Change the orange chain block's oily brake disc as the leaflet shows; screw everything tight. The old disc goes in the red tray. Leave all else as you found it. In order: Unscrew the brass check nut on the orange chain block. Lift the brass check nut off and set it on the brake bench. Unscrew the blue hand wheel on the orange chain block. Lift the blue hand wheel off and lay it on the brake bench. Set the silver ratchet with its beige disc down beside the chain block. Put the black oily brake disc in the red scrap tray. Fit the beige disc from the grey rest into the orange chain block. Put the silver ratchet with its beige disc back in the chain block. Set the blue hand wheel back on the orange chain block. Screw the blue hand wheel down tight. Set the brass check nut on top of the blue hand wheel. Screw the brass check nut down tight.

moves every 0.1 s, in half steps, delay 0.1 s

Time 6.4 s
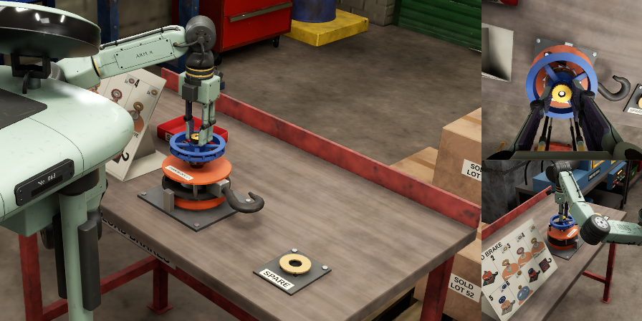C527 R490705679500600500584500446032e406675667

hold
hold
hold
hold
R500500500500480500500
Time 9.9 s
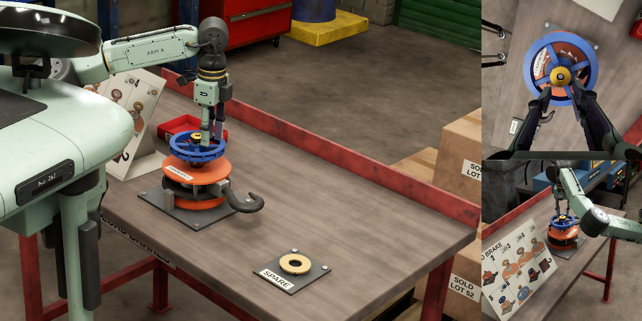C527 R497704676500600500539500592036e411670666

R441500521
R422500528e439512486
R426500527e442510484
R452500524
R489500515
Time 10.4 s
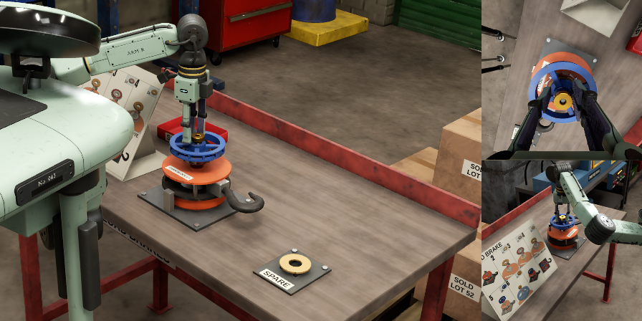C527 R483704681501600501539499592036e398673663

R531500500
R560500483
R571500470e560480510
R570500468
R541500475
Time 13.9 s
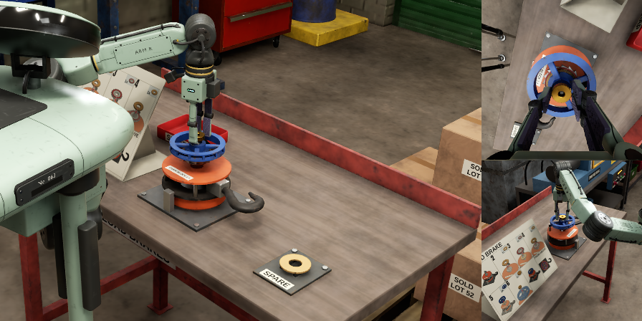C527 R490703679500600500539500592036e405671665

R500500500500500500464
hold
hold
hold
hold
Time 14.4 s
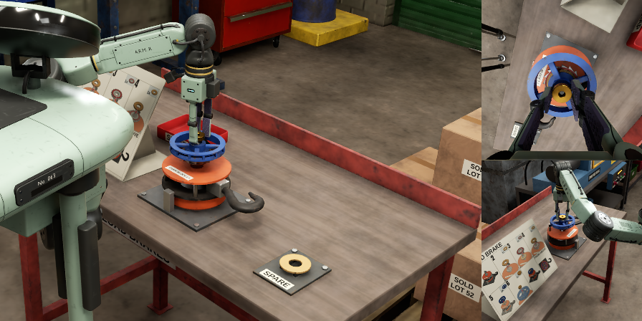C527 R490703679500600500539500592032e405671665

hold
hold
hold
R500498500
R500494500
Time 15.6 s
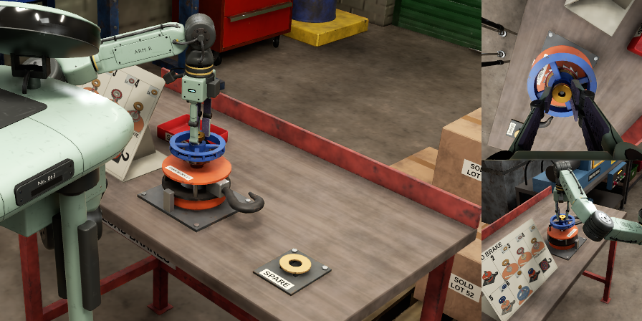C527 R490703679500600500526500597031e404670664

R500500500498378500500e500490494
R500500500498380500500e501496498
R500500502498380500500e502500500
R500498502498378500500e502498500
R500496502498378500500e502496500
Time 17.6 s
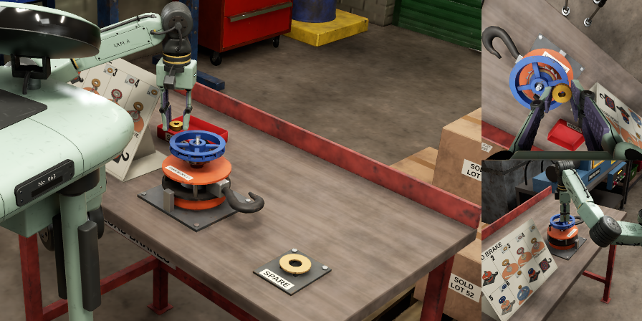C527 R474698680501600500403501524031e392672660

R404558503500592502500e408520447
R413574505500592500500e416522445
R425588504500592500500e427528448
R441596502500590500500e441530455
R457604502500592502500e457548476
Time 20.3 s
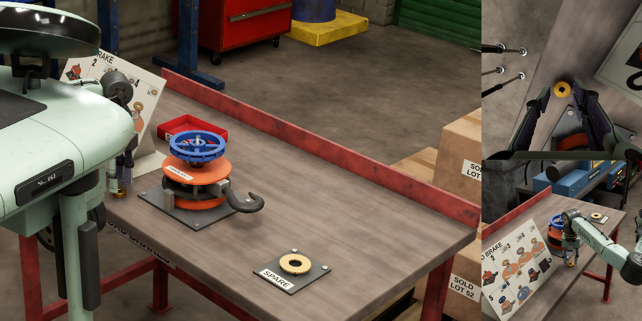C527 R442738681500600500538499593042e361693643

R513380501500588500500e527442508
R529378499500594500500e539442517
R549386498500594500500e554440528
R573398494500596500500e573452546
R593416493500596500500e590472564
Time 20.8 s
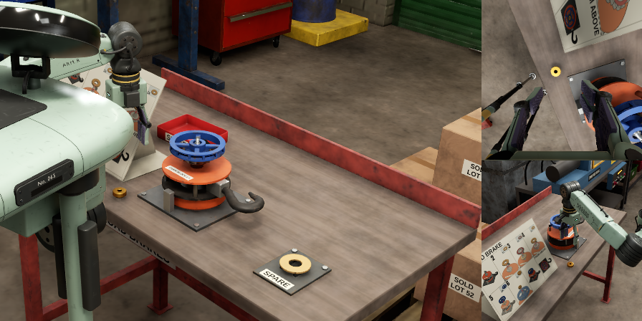C527 R450708681501600500593499537066e369677645

R610440495500596500500e605486573
R625462496500596500500e617494572
R622488494500592500500e615504562
R614508492502584500500e597492540
R591520494502570500500e572492523
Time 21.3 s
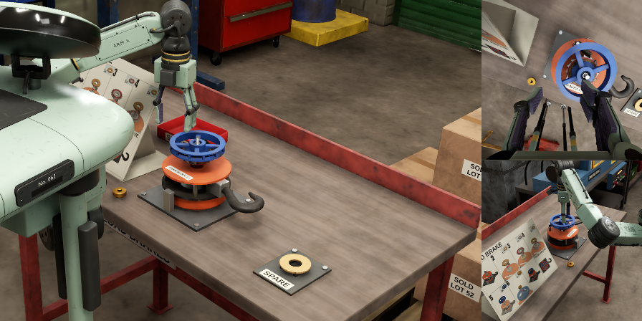C527 R479697680500600499589500454066e396673662

R557524496502546500500e543504516
R527520500500526498500e519512512
R509510502
hold
hold
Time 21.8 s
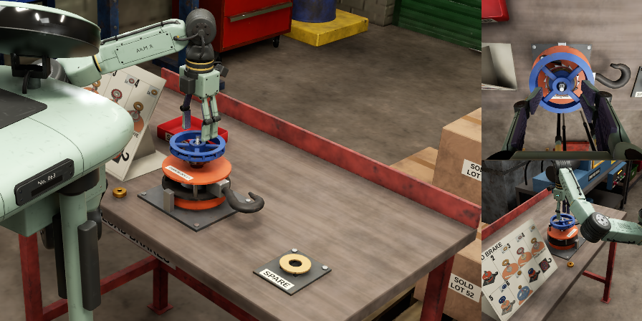C527 R490701679500600500571500430066e407673667

hold
R500510500
R500518500
R500526500
R500528502
R500526500
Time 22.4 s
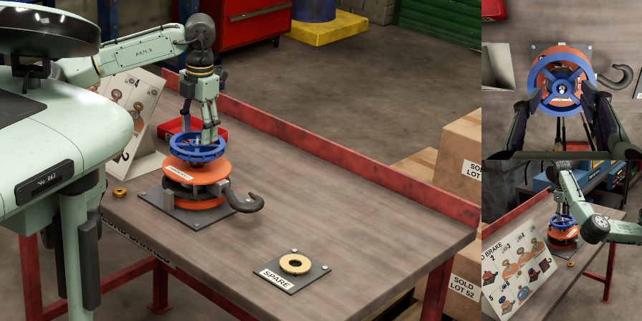C527 R490705679500600500571500430066e406676668

R500522500
R500518500
R500516500500498500500e496500499
R500510500500486500500
R500502500500474500500
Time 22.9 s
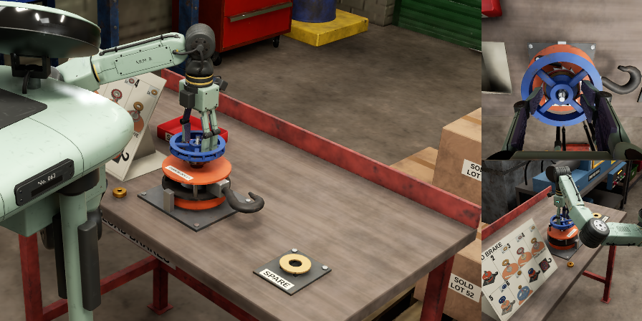C527 R490710679500600500571500430066e405678668

R500500500500466500500
R501500504502462500500
R502500508502456500500e495478489
R500500510502448500500e497474486
R500498510502438500500e497474486
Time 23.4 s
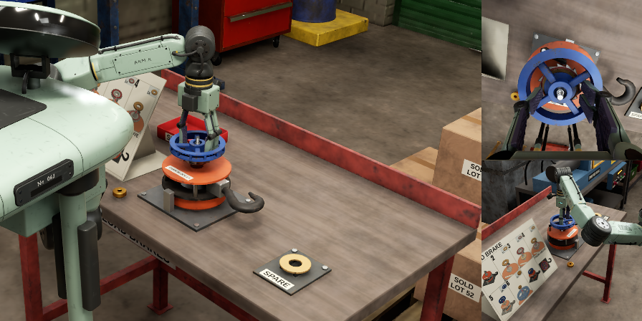C527 R490710678500600499588500452067e404675666

R500498510502426501500e496470484
R499498511502414501500
R499498511502408501500e499488494
R497488505502436500500e500498498
R499476502500472500460e501494498
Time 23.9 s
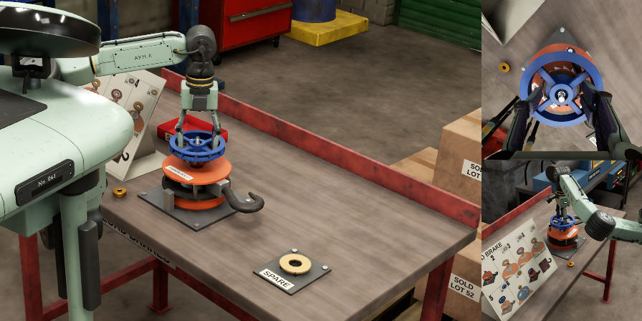C527 R490710679500600500599500514066e403670664

R498462500501498498460e502486493
R497454497505512495460e496486491
R488472484515540486460e459514492
R479494472527568475460e426548494
R473506468538582472460e409570492
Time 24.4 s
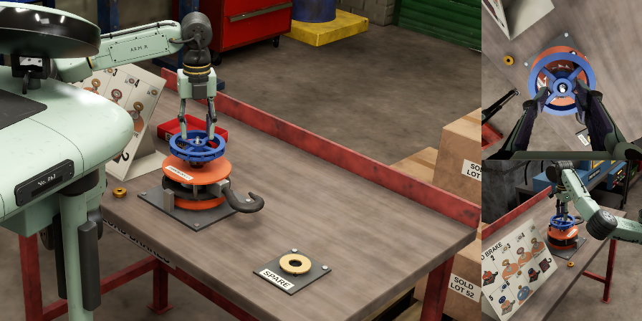C527 R488702677508599507599492506039e395672662

R476506469541582475465e417576490
R481504474539568484500
R485502481531548490500
R491502488517528494500
hold
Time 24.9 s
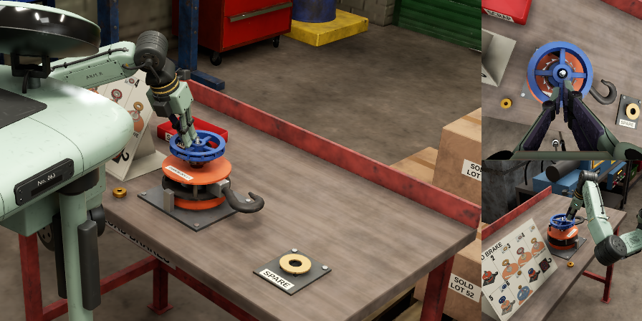C527 R483703670534590526582485445000e380688659

hold
hold
R529510491
R562516484e549476523
R593514499e576464531
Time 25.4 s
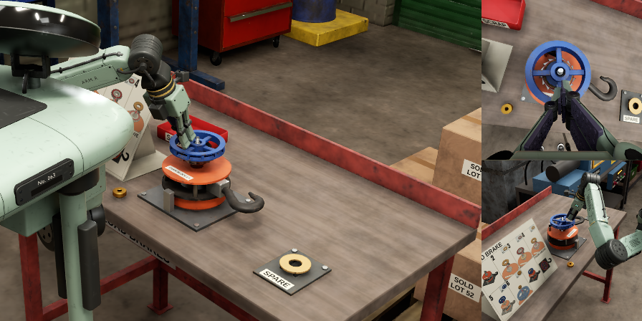C527 R485704669535590526581484444000e382688660

R606508527e591466533
R590508572500500500500e578486530
R559508605e553504522
R505508618
R458508612
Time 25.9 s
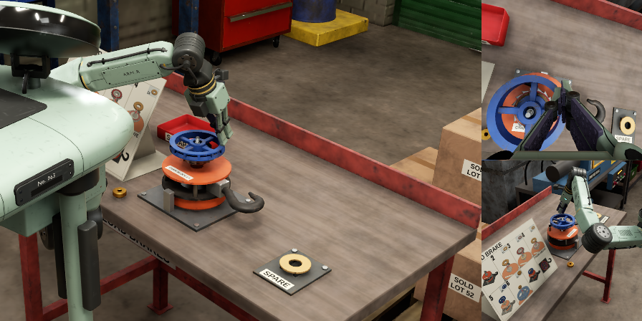C527 R506704681534591525581485444000e400681668

R412508586e434536484
R386508545e409532467
R378508491e400530455
R391508443e402528448
R433506403e432514457
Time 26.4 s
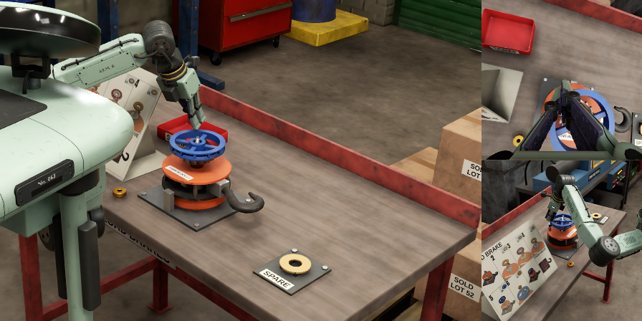C527 R485704696536590526581484444000e384690662

R475506383e464496472
R529508386e507468496
R571508406e550450520
R606508447e586448540
R622508492e606454546
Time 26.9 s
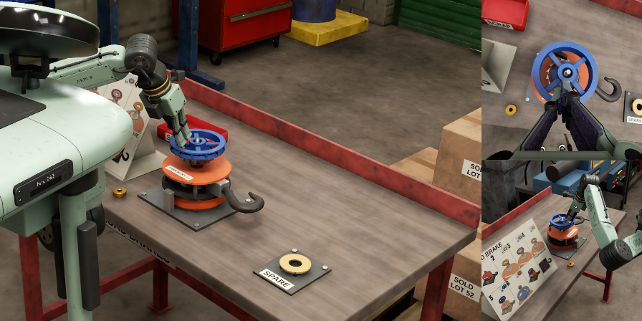C527 R483704670535590527581485444000e379685658

R613508546e598472539
R585508586e576494531
R536508613e533514518
R491508622e498526509
R439508604e455534495
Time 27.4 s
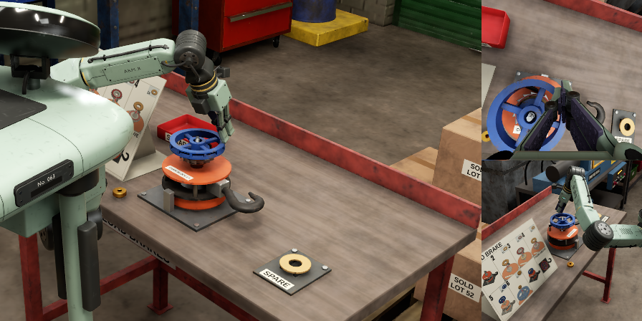C527 R506703683534590525581485444000e400679667

R400508577e425536480
R381508526e404534462
R381508476e399532451
R405508425e411522448
R443508395e440506457
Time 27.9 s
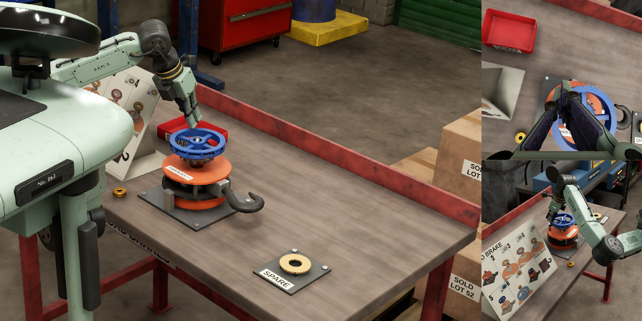C527 R481703693536590526581484444000e378688657

R495508382e478486479
R544508388e521462503
R587508420e565450529
R613508459e595446542
R617508514e604460544
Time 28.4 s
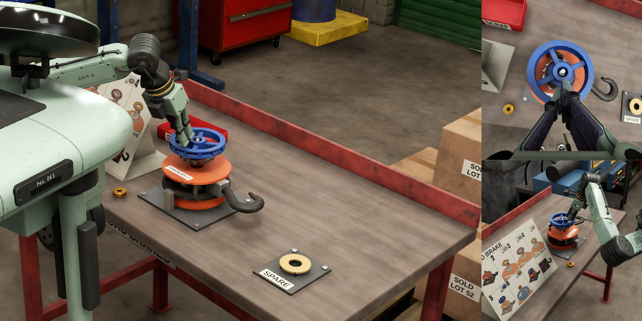C527 R488703668535590526581485444000e385678659

R606508560e594478538
R568508598e563504530
R523508616e525522518
R469508617e483532504
R427508597e446532489
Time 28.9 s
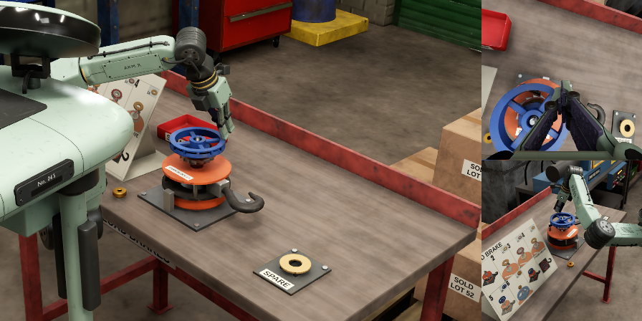C527 R505702688534591525581485444000e398678666

R392508556e417534473
R379508510e401534459
R390508455e403530450
R413508415e417518447
R462508388e451498461
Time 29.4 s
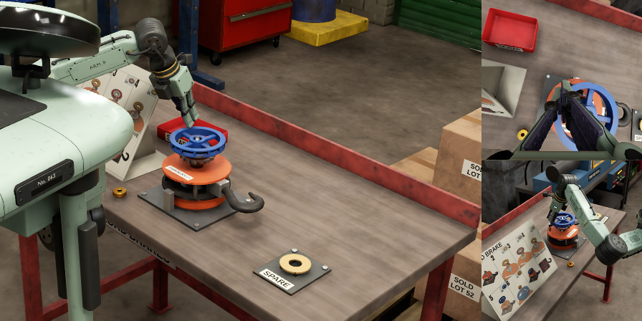C527 R479702691536590526581484444000e376685655

R509508380e490480484
R563508398e538458513
R596510431e578444532
R608510477e593456543
R596510511e596496554
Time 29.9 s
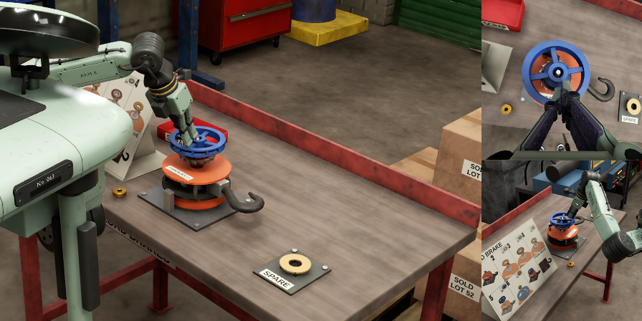C527 R490702668535590527581485444000e386675658

R560512518e564518542
R525512510e525516518
Re503510505
hold
R504510499500500500540
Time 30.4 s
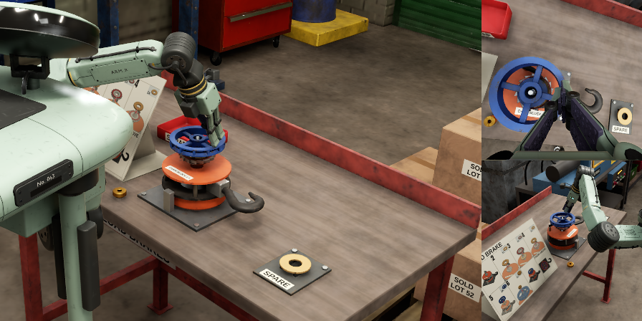C527 R500702671534590526582485444000e394677663

R504500499498500500540
R500490500497500503540
R486490512489500513540
R471496524480500526540
R465504532475500533500e532480504
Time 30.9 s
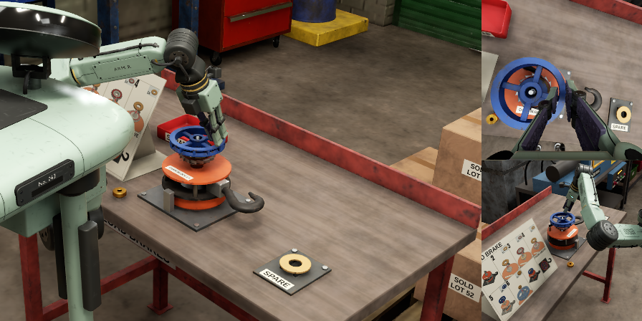C527 R499700671531592523582487444017e396676664

R466508529476500535500e536478503
R468506527477500533500e538482505
R473508523480500528500
R483514515488500517500
R493518506498500507460
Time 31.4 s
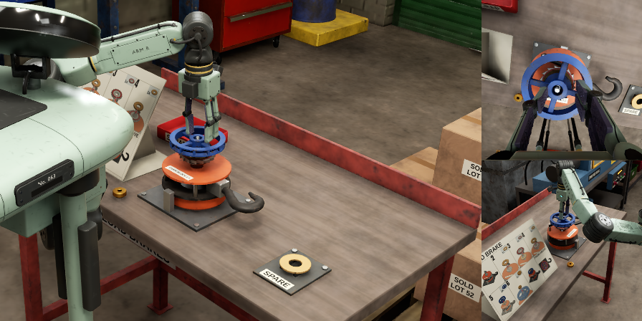C527 R491702679503600501584498446049e405672665

R500512500500500502460
R500506500500500500460
R500502500500500500460
R500502500500500500490
R500502500500500500490
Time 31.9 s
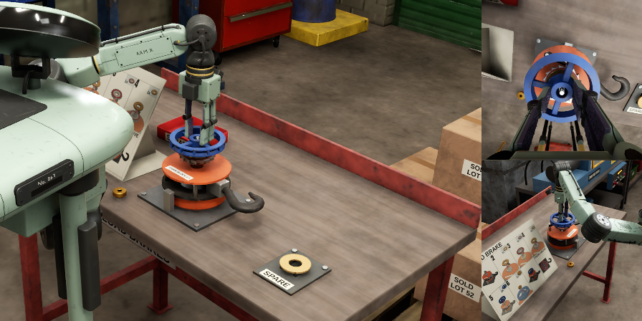C527 R490704679500600500584500446038e406673666

R500502500500500500490
hold
R502502500500492500500
R502500500500452500500e493476487
R500500500500406500500
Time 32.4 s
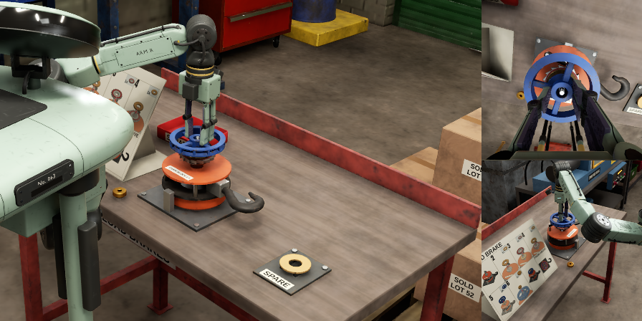C527 R490704679500600500585500447038e406673666

R500500500500384500500e494472483
R502500500500380502500
R502496500500382502500e501492496
R502492500500380502500e505502503
R502488500500380502500e507498502
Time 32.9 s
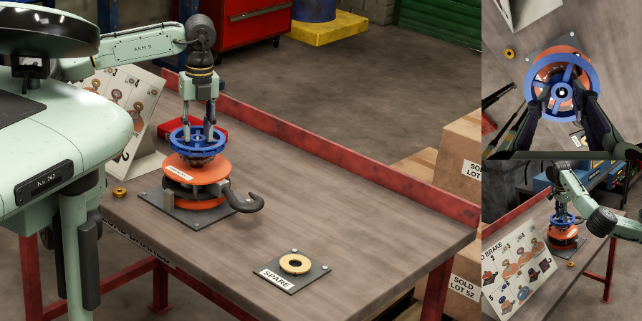C527 R490704679500600500591500541038e404666662

R502486500500388502500e509498502
R502484500500430502500e511500503
R502486500500476500500e507500502
hold
hold
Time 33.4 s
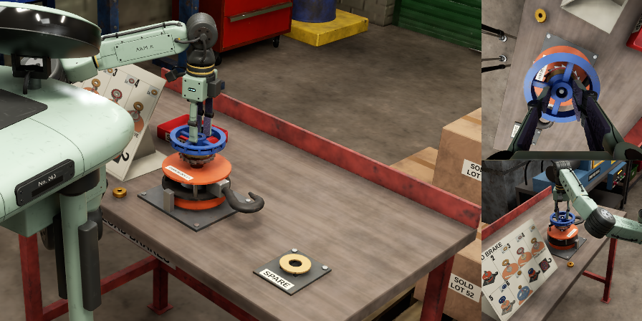C527 R490703679499600500538500592038e405667663

R502478500
R502464501
R508454508500504500500
R519454520500510500500
R546454542500520500500e562488507
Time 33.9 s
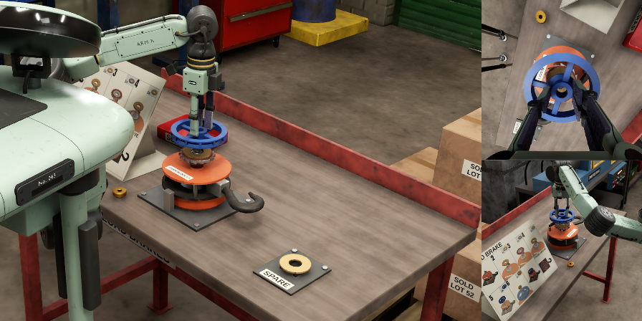C527 R491697681499600500541501591038e409665663

R565464562500526500500e585494512
R578482573502528500500e598506515
R582498579502530500500e606514513
R579516577502530500500e601524510
R577532576501530498500e598528506
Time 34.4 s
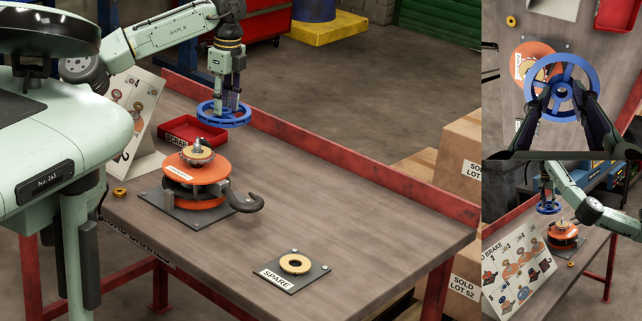C527 R509693698499600499561501579038e435668667

R568552567501530498500e583534504
R559568555502530500500e569540503
R543586541502530500500e540548511
R527600526502532500500e511552518
R512606514502532500500e487556522
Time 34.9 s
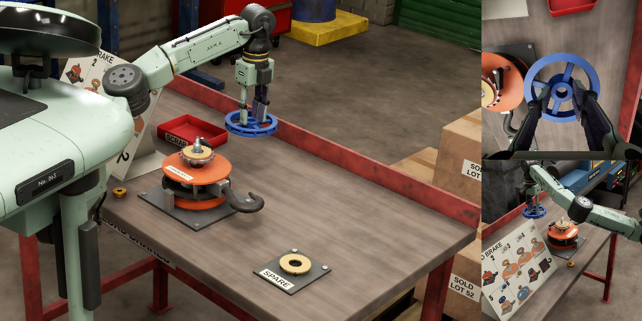C527 R524711713500600500580501559038e450679670

R503604503502530500500e474554521
R500594498500526500500e475548517
R498576499500522500500e483538513
R498550499500514500500e492526508
R498528499500506500500e493516504
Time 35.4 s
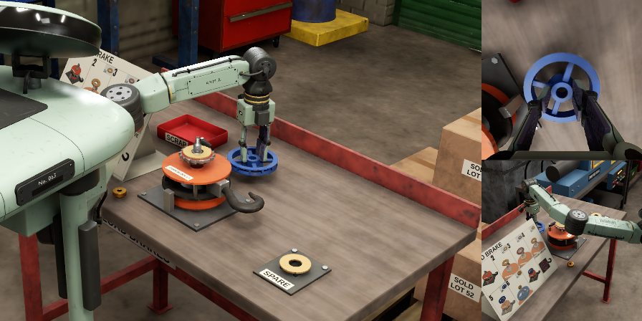C527 R525736714499600500592500540038e445690674

R500514498e499510502
R500510498e496506501
R500504498e498502500
hold
hold
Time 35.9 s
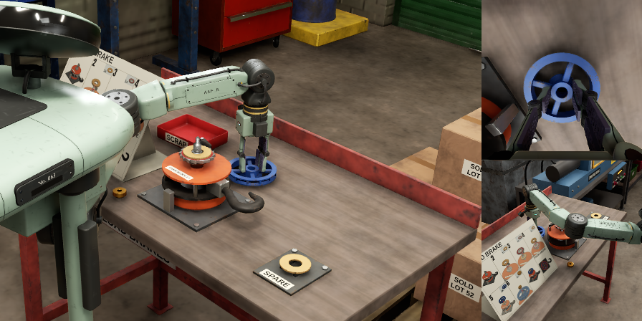C527 R525741714500600501593500537038e444693675

R500494500500500500500
hold
hold
hold
R500492500
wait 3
R500498498500500500510
R500498498500500500508
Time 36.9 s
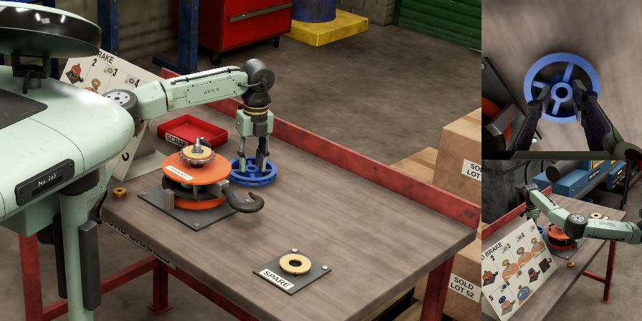C527 R525741714500600501593500537038e444693675

hold
hold
hold
R500492500498502500500
R500476498498506500540
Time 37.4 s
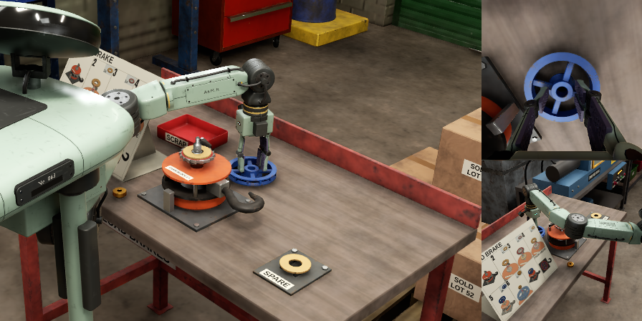C527 R525741714500600500593500537046e444693675

R497446495500516500540
R491418490500528500540
R481400482500538500540e489450488
R470396470500542500540e474444488
R456400457500544500500e456450490
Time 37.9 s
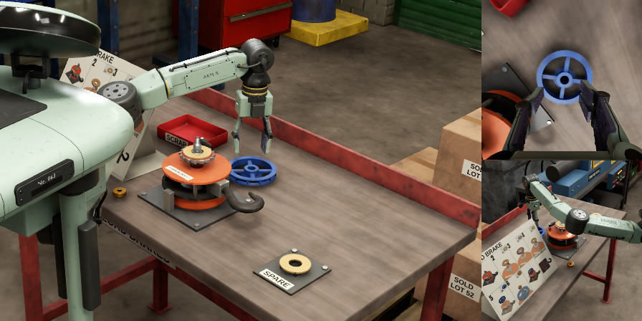C527 R523725712500600500598500519067e444686673

R443408446500546500500e442458492
R435426438498544500500e432470492
R427440432498544500500e426478494
R421454423498544500500e418486494
R418470421499544502500e415488488
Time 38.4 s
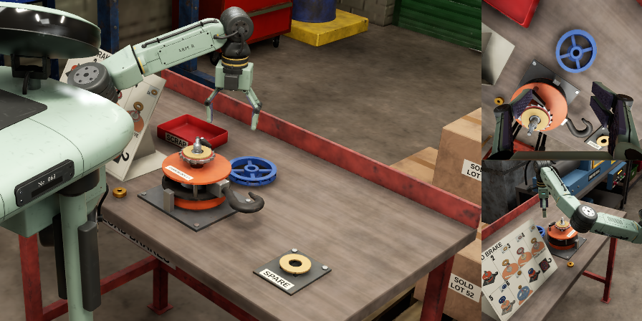C527 R508703697501600501598500479098e428676671

R424490426499540502500e415482480
R435508438498534500500e423492482
R457520459496524501500e451508492
R481522480496514501500
R494516493
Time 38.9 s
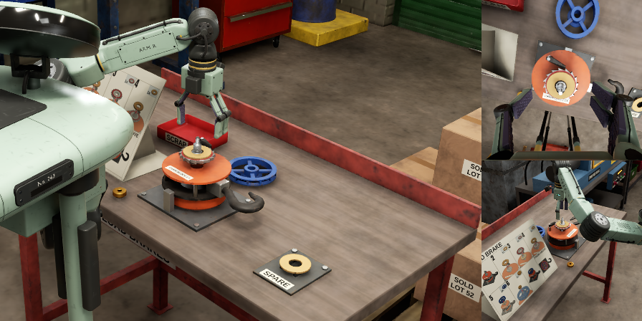C527 R490702680500600501585500447098e407674667

hold
hold
hold
R500516500500502500500
R500532500
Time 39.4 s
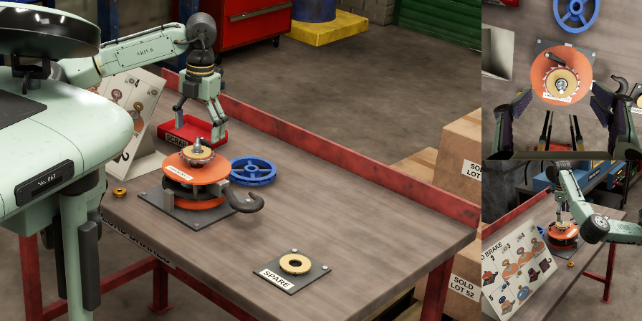C527 R490704679500600500584500445098e406676668

R498548500500502500500
R498556500e487526507
R500548500e489520505
R500532500e492512502
R500518498
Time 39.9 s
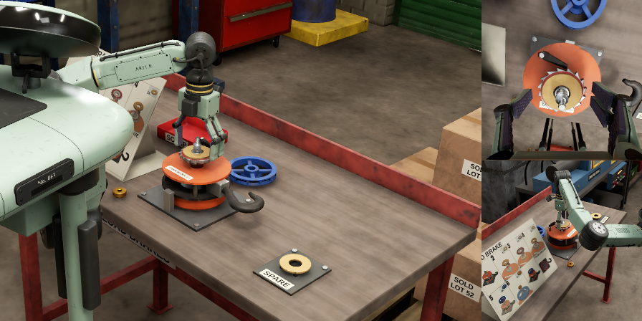C527 R490716679500600500583500445098e404681669

hold
R500500500
R500498500500502500460
R500500500500502500460
R500500500500500500460
R500500500500500500460
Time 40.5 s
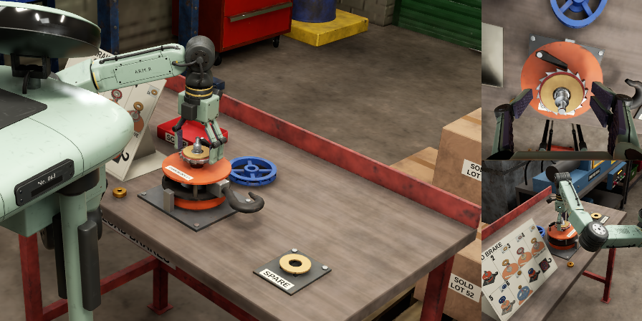C527 R490716679500600500583500444095e404682669

R500500500500500500460
R500500500500500500490
R500500500500500500490
R500500500500500500490
hold
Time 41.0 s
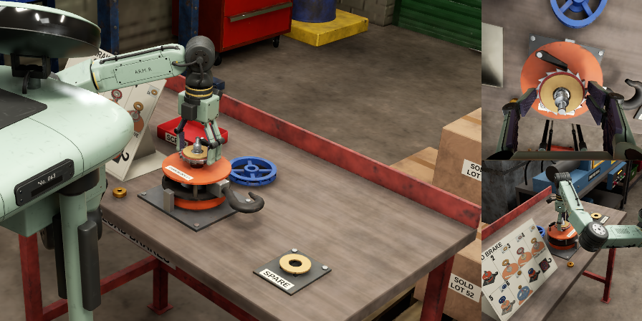C527 R490716679500600500583500444086e404682669

hold
R500486500
R500472500
R500454500
R500442500e513470493
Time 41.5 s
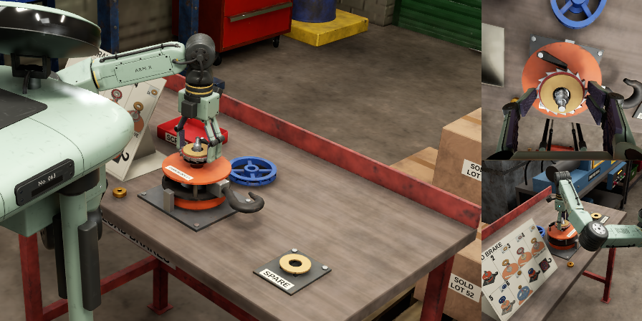C527 R490713679500600500583500444086e405680669

R501440498e512466491
R504444491e512468491
R510458467e515474492
R518472440e517476494
R524488416e517478494
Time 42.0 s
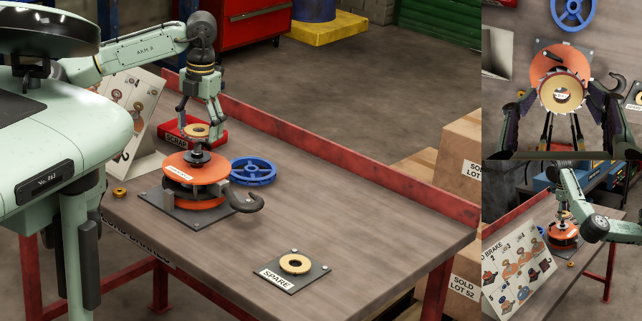C527 R491700674500600500583500444086e408673667

R529502402e521478495
R530516398e526482498
R532524397e531486500
R530534398e533488500
R529542402e540496504
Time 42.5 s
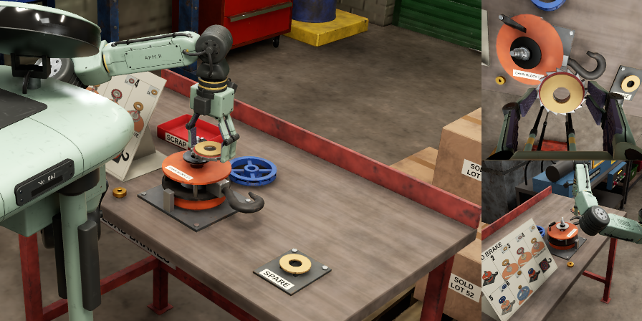C527 R499703649500600501583500444086e415668666

R527550409e554520517
R526560413e559528520
R524572424498500500500e553520514
R519580435e551534516
R513592451e547558523
